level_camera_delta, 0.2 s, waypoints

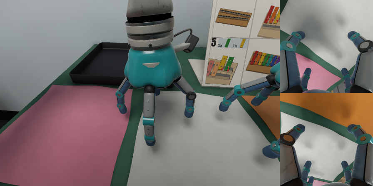R 222 180 135, -10 100 0, -50 -5 -87, 112, tips 0 -63 123, 63 0 123, 0 63 123, -62 0 123. L 28 180 161, 11 99 -6, 98 -12 -18, 113, tips 0 63 123, 63 0 123, 0 -63 123, -63 0 123. Base. Head 4 40. Camera 226, 0 64 77, 100 0 0

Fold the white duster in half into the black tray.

R498499501499509502501t500500500i500500499m500500500r500500500 L502500499498483499499t500500500i500500499m500500500r500500500 E500501
